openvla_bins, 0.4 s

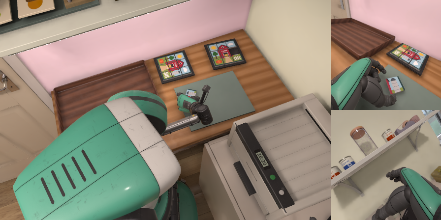R 416 298 623, 58 -65 49, 79 30 -53, 96, tips 15 -12 123, 21 106 124, 4 106 125, -13 107 122, -28 104 102. L 113 -67 1243, 27 -25 93, 95 23 -21, 41, tips 15 -8 124, 15 -85 125, 7 -44 74, -10 -40 66, -22 -39 59. Base. Camera 1096, -7 -49 -87

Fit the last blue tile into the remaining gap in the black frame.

128 128 128 128 128 128 255 128 128 128 128 128 128 128 128 128 128 128 128 128 128 128 131 124 135 128 127 126 109 128 128 128 128 128 128 128 128 128 128 128 128 128 128 128 128 128 128
